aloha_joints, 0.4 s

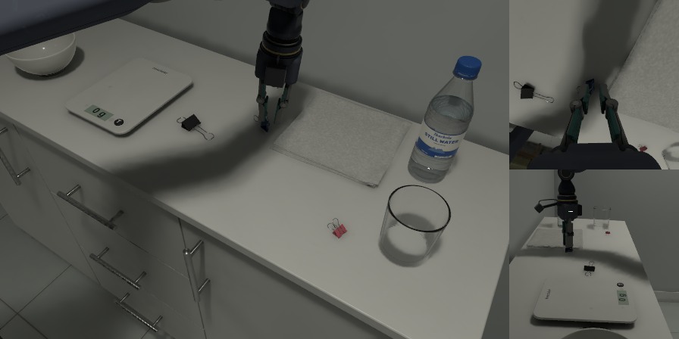R joints 2 74 49 69 -50 62 -19, 585 212 837, -10 4 -99, 92 -37 -10, 17. Camera 435 -396 1329, 13 68 -72, 98 -20 -1
[0.041, 1.300, 0.853, 1.211, -0.878, 1.079, -0.336, 0.18]

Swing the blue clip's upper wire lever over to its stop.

[0.037, 1.329, 0.851, 1.163, -0.872, 1.093, -0.371, 0.18]
